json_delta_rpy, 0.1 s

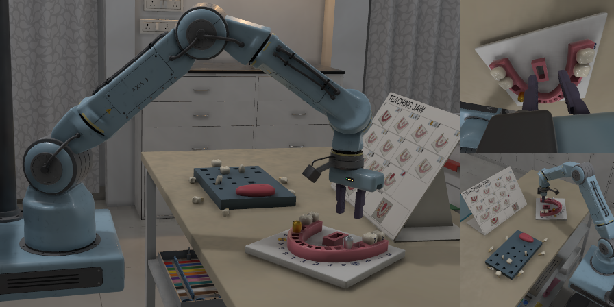R 614 -196 89, 1 1 -100, 53 -85 0, 31. Base. Camera 41 -1372 494, 26 94 -23, 96 -26 3

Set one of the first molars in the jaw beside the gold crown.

{"arm": {"position": {"x": -6.2, "y": 23.6, "z": 0.9}, "rotation": {"roll": -0.3, "pitch": 0.3, "yaw": 2.9}}}
